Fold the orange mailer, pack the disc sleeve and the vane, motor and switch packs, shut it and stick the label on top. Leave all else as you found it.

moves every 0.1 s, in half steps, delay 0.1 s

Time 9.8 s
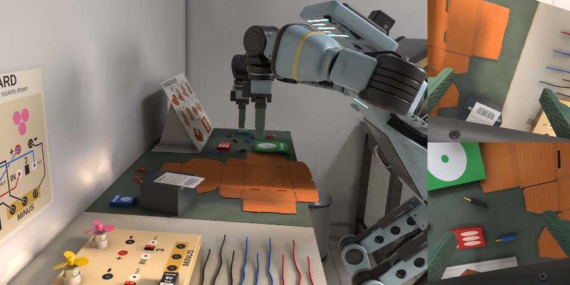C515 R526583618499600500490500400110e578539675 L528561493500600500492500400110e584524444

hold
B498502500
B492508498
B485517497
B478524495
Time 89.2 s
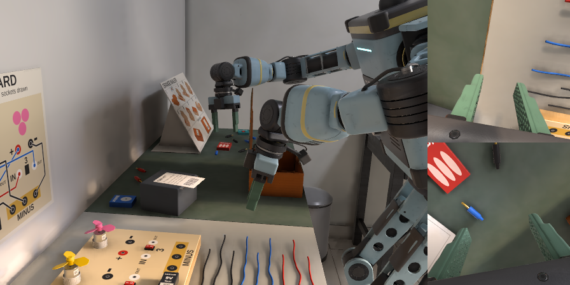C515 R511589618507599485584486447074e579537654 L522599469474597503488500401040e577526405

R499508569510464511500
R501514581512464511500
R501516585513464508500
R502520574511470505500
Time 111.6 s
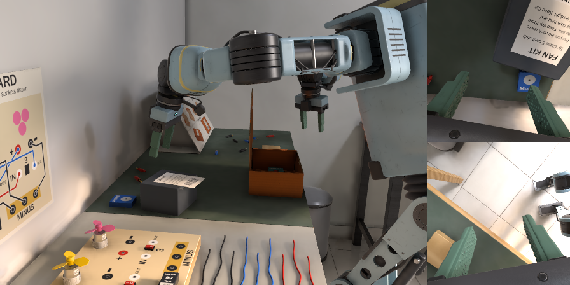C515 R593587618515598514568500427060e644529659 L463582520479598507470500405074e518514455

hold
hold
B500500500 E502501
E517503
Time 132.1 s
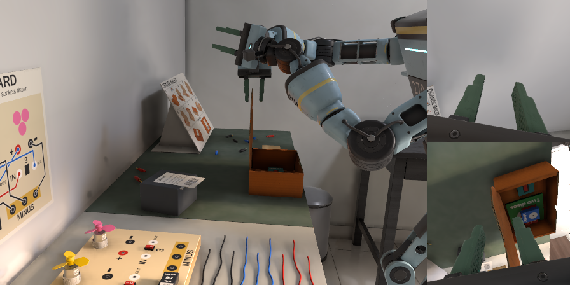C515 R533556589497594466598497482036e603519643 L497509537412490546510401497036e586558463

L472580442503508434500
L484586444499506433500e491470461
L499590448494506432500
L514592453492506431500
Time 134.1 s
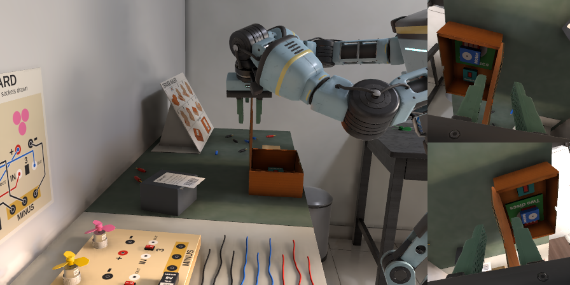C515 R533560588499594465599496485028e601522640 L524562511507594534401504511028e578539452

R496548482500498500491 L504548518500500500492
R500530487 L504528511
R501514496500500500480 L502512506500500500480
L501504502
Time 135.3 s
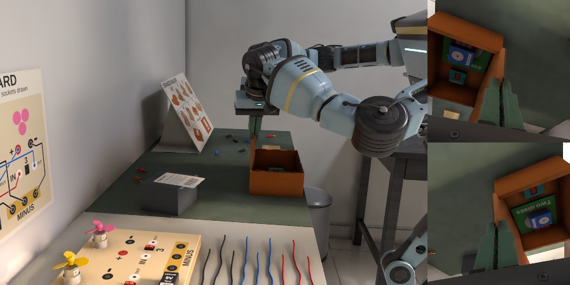C515 R535569584488594467595500468002e605525645 L527570514496594535401500490002e583546448

R519502487501572497500 L520502510499426498500
R518502484501574497500 L519502513499426498500
R515500482501574497500 L520502515499426498500
R512502479500574500500e487496485 L518504517500426500500
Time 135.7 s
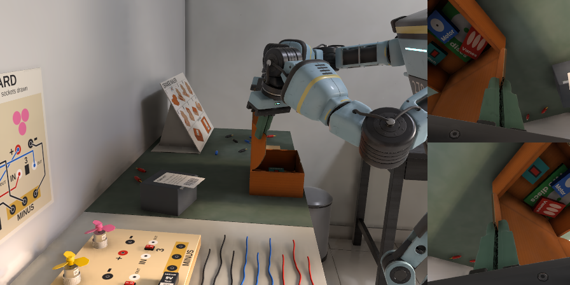C515 R539569582474594477566500425002e608526648 L532570516479594528419500441002e586551446

R510502480501572502500 L516504518501428502500
R510504480499566504500 L516506518501434504500e496508527
R510504480500560506500 L516506516502440506500e492498521
R513506481499554511500 L518508515505446509500e500508519
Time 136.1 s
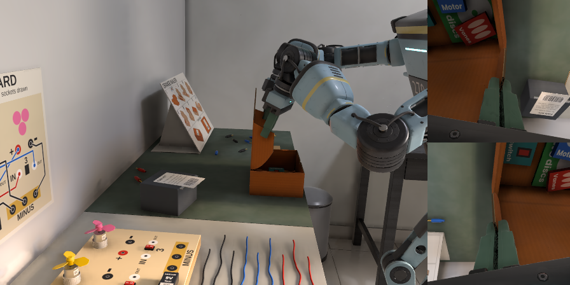C515 R542569578463593494518501402002e605526645 L535570519465593514461499408002e586555452

R515510482497546516500 L521512512507452515500
R523516486497532524500 L528518508509466522500
R528522491499520530500 L533524504509480528500
R532528494503508533500 L534530499508492531500
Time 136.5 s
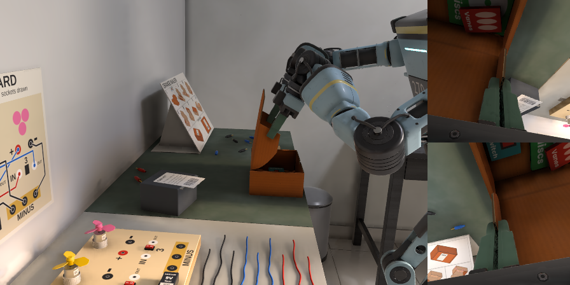C515 R546571574448585508483498401002e604531641 L541572522447585504495501400002e589560453

R532532496503502535500 L532536496506498532500
R528536497503498533500e518532509 L530540494504502532500
R527538497504496532500 L526542496503502533500e547538465
R521536499507494527500 L522542495501504529500
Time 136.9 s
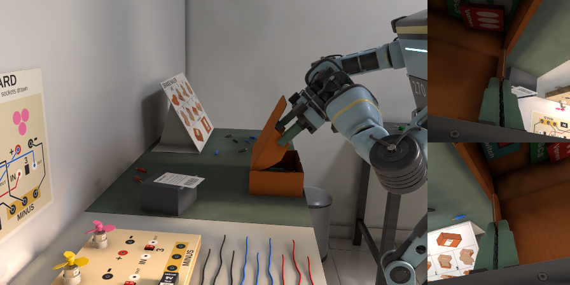C515 R553577573426566510482496402002e608538643 L547578521425566506495504400002e598568446

R515532499507492521500 L515536495499506523500
R508522499506494511500 L507526496497506511500
hold
hold
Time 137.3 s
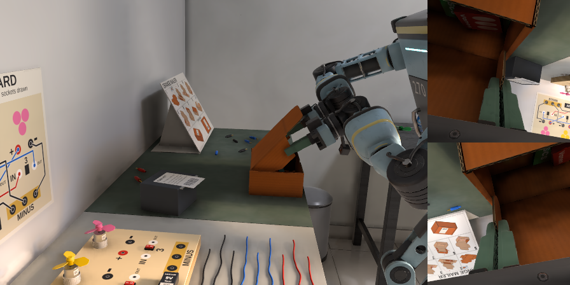C515 R556581573416553510486498401002e610542643 L551582521416553508491502400002e603571442

hold
L498510501501500496520
hold
hold
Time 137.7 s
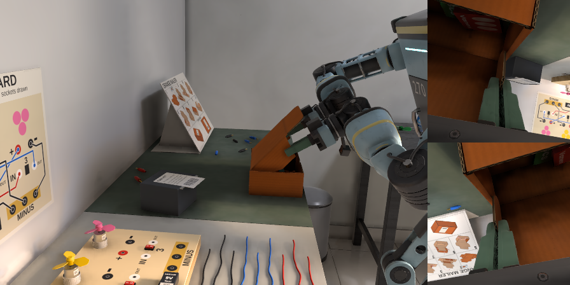C515 R556581573416553510486498401002e610542643 L551583521416554509491502400017e603571442

L497500499
L506496498
L516488497
L532478496
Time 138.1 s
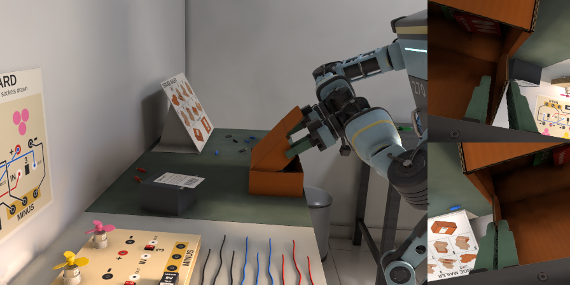C515 R556581573416554510486498401002e610542643 L552582520417555509491502400022e604571442

L547470495
L543474490497508505518
L523488480492524515500e510476440
L507502477486540521500e516456408
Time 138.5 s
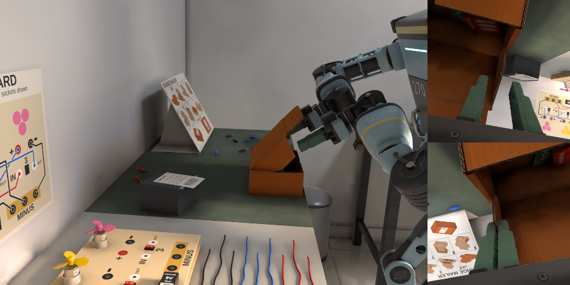C515 R556581573416554510486498401002e610542643 L560577519416552512486501401036e605571441

L504510486483548525500e521450405
L503510497483552525500
L503508501485554524500
L501504502487554525500
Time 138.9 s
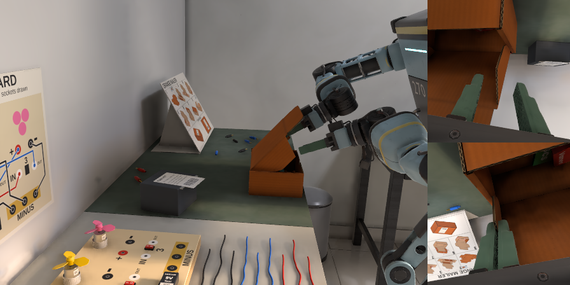C515 R556581573416554510487498401002e610542643 L561579517417539541450481416040e610558418

L499500503491554524500
L496496501495556523500
L497490499497556524500
L497484497499554523500
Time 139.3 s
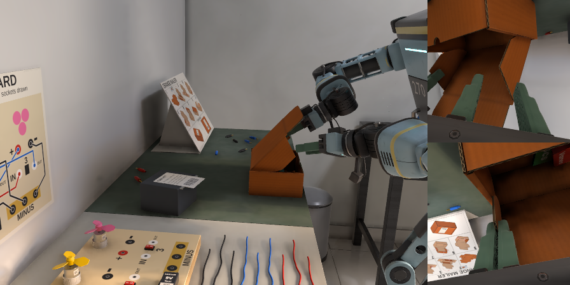C515 R556581573416554510486498401002e610542643 L561578517434528570425466443040e616547406

L497480497502554525500
L496480495504550524500
L499484492503544520500
L499480492504542520500
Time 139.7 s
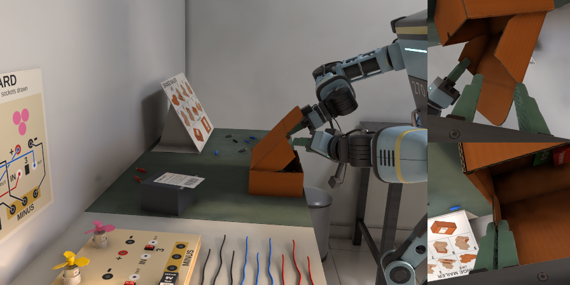C515 R556581573416554510487498401002e610542643 L560575515457519588417453469040e620545403

L497474491508544525500
L496468487509548528500
L495464485512550530500
L496462487512548530500
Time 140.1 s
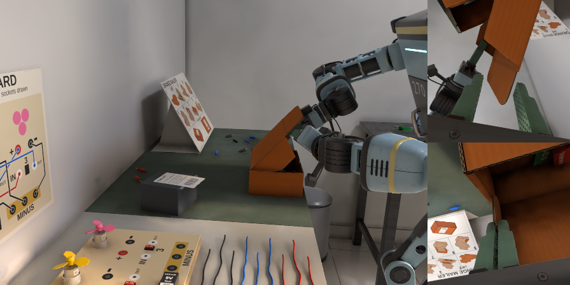C515 R556581573416554510486498401002e610542643 L559568512491508599423437498040e621554407

L496464495513538525500
L496466501513526519500
L499480503508514510500
hold
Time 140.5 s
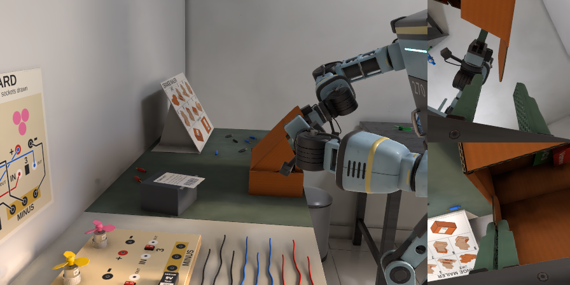C515 R556581573416554510487498401002e610542643 L558562512510500599433426507040e615557413

hold
hold
L501496529499500492496
L502494558497500486488
L505494566498500488500
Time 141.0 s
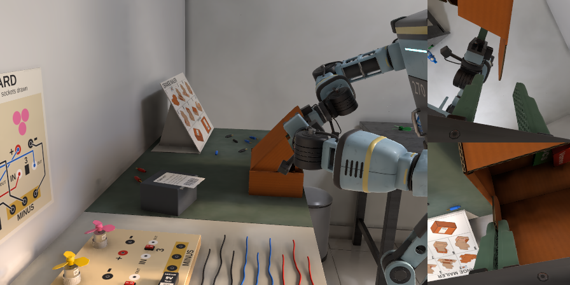C515 R556581573416554510486498401002e610542643 L558561516511500599431428508030e612558416

L505498553499500496492
L504500530
L501500515500500500480
hold
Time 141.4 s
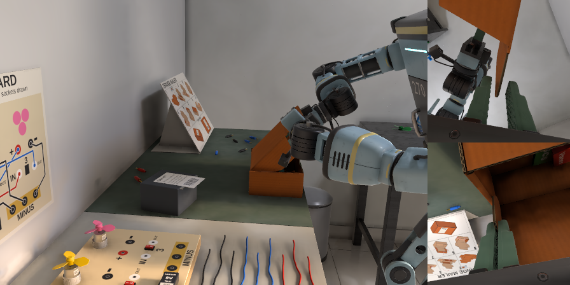C515 R556581573416554510487498401002e610542643 L559560525511500599428431508013e609559419

hold
hold
R498506501499500498520
R498504501
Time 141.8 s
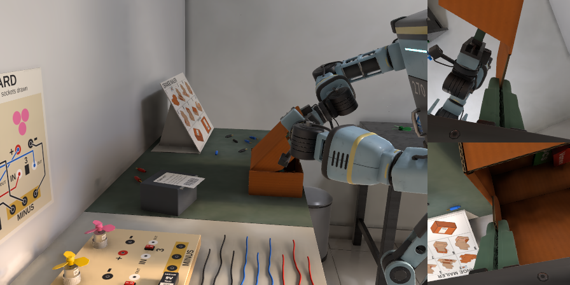C515 R556581573416554510486498401002e610542643 L559561526512500599428431509002e609559419

R500502500
R510492499
R524484496
R539474496
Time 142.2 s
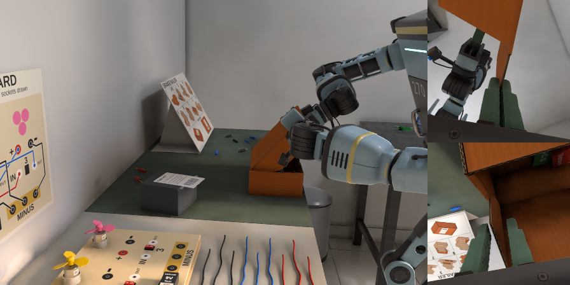C515 R558580572417555510486497401022e610543643 L559560526511500599428431508002e609559419

R546466499499500496478e499488504
R527466523494498489500e516470535
R497468547489496480500e535452562
R469468546482496470500e535444562
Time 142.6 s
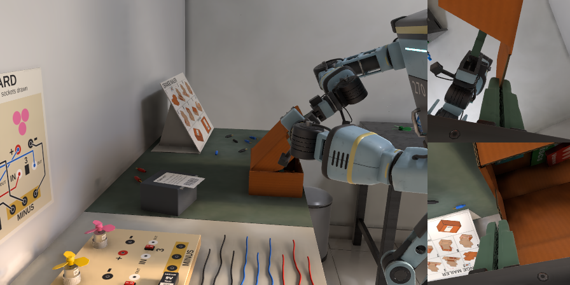C515 R563573577421561506488494401000e613537650 L559560525511500599428431508002e609559419

R449466525477494463500e520444542
R437470500475494462500e498454513
R433476482474494460500
R436488466473492458500
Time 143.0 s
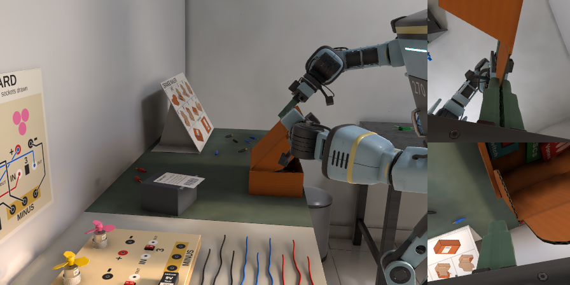C515 R551567578441581491488480403000e614527654 L559560526511500599428431508002e609559419

R442498458473490458500
R446506451473490458500
R451510447473492458500
R456516443473492458500
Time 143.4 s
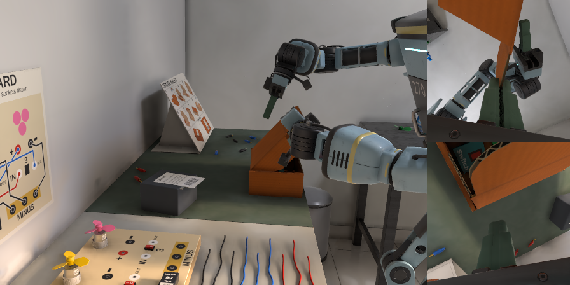C515 R540567570467590473487467407000e607526647 L559560526511500599428431508002e609559419

R460522444476492460500
R465526444477492461500
R471528444477492463500
R478532446480492466500
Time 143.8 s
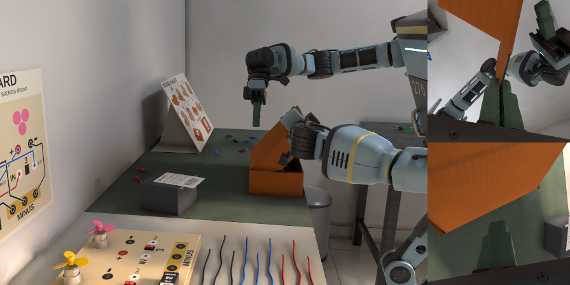C515 R532571557497589455481455413000e597529629 L559560526511500599428431508002e609559419

R483532449482492470500
R492536450487496479500
R503542451493498485500
R512538466
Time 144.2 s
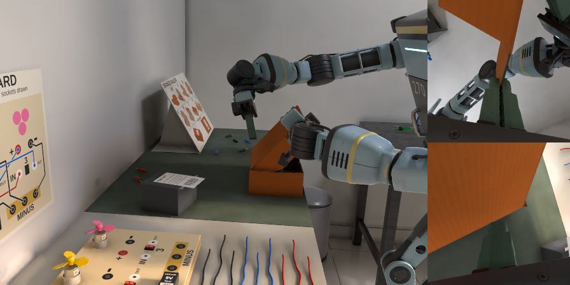C515 R530580544518581445476449417000e591533605 L559560526511500599428431508002e609559419

R518528485499500498500
R516518499
R513512500
R506506500
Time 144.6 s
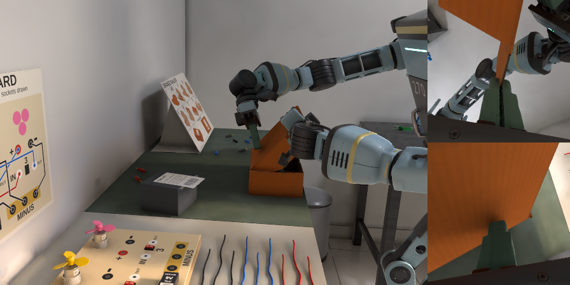C515 R533584542519581444475449418000e592536606 L559560526511500599428431508002e609559419

hold
R502502499
hold
L500502500
R502504499e499496504 L502506499502500512500
R502506499501500502500 L506510498504500526500
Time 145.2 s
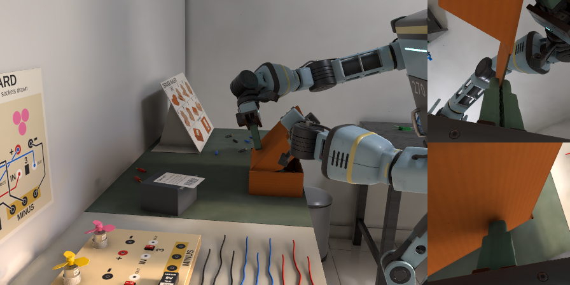C515 R533584542518581444475449418000e593537607 L559560526511500599428431508002e609559419

R502508499 L510518499507498540500
R502508499501500504500 L512524498507498552500
R502508499501500504500 L514530497508498563500
R502508499501500504500 L512534498509498571500
